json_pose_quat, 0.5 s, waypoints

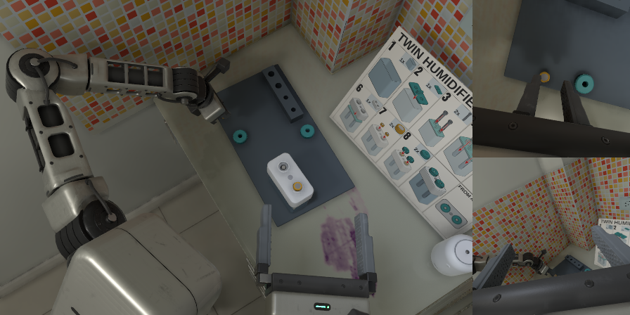R 363 80 544, 40 91 -10, 89 -41 -17, 110. L 355 496 77, 35 6 -93, 16 -99 0, 30. Base. Camera 258 -7 1108, 8 34 -94, 93 -36 -5
{"right": {"position": [0.363, 0.080, 0.544], "rotation": [0.412, -0.655, -0.351, -0.527], "gripper": 0.110}, "left": {"position": [0.355, 0.496, 0.077], "rotation": [0.013, -0.980, -0.082, -0.182], "gripper": 0.030}, "base": [0.000, 0.000, 0.000]}

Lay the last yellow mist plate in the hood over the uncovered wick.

{"left": {"position": [0.351, 0.505, 0.054], "rotation": [0.018, -0.979, -0.091, -0.184]}}
